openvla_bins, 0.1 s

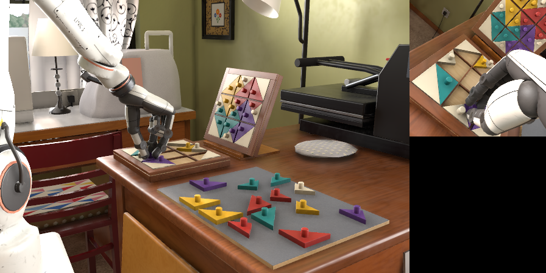R -148 38 1160, 2 97 26, 75 -19 63, 3, tips 21 52 176, 34 76 179, 9 77 178, -14 61 80, -32 60 72. Camera 371, 0 -97 -24

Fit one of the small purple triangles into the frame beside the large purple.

128 127 127 128 128 128 12 128 127 128 128 129 128 128 129 128 128 128 128 128 128 128
